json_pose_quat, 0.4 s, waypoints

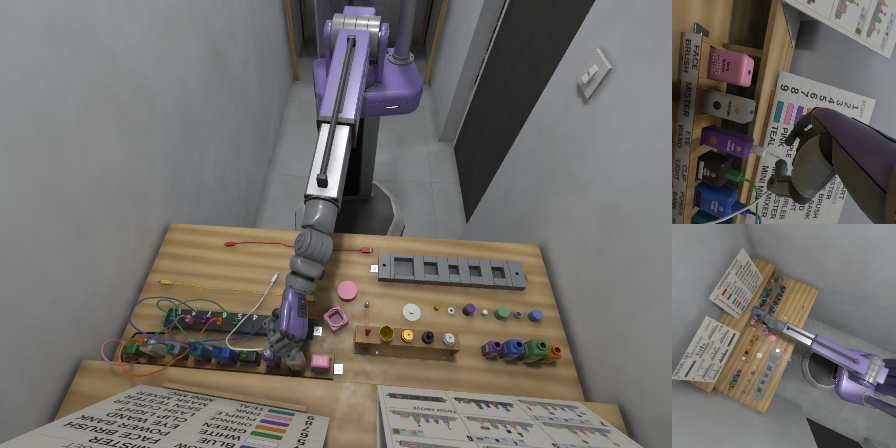R 844 -281 169, 32 -79 -52, 94 35 4, 8, tips 17 28 104, 18 67 105, 6 36 87, -9 32 78, -18 32 70. Base. Camera 1028 -141 891, -55 4 -83, 9 100 -2
{"arm": {"position": [0.844, -0.281, 0.169], "rotation": [0.411, 0.504, 0.711, -0.267], "gripper": 0.008, "thumb": [0.017, 0.028, 0.104], "index": [0.018, 0.067, 0.105], "middle": [0.006, 0.036, 0.087], "ring": [-0.009, 0.032, 0.078], "little": [-0.018, 0.032, 0.070]}, "base": [0.000, 0.000, 0.000]}

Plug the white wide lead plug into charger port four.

{"arm": {"position": [0.787, -0.277, 0.177], "rotation": [0.349, 0.497, 0.760, -0.230], "gripper": 0.009, "index": [0.018, 0.068, 0.105], "ring": [-0.009, 0.031, 0.077]}}
